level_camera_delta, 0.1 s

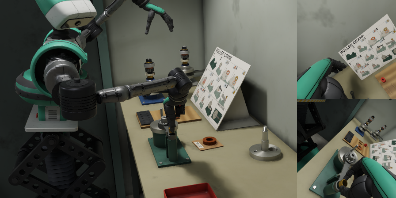R 37 522 1223, -1 100 0, -16 0 99, 5, tips 15 33 124, 15 61 125, 7 45 63, -10 43 56, -22 42 51. L 27 276 1799, 1 100 -1, -99 0 -15, 96, tips 15 12 123, 21 -106 124, 4 -106 125, -13 -107 122, -28 -104 102. Base. Camera 660, -3 32 95, 100 8 0

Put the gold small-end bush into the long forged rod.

R501505500500500500495t502518494i503483494m500500500r500499500l501500500 L500500500 B500500500
